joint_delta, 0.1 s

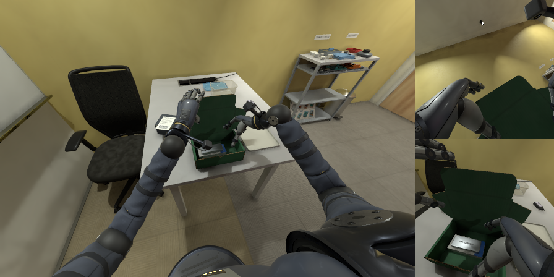R joints 19 45 -4 118 56 -79 48, 524 -256 878, 6 53 -85, 98 -17 -4, 96, tips 15 -12 123, 24 105 124, 6 106 125, -10 40 66, -21 40 59. L joints 34 -1 -44 101 -17 -31 36, 603 -145 992, 74 -50 -45, -37 25 -89, 96, tips 15 12 123, 21 -106 124, 4 -106 125, -13 -107 122, -28 -104 102. Torso joints 589. Camera 127 -26 1303, 67 -22 -71, -31 -95 0

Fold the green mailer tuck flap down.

R439500593503570531510500t500500500i500500500m500500500r500501499l500500499 L528480476435439532572500
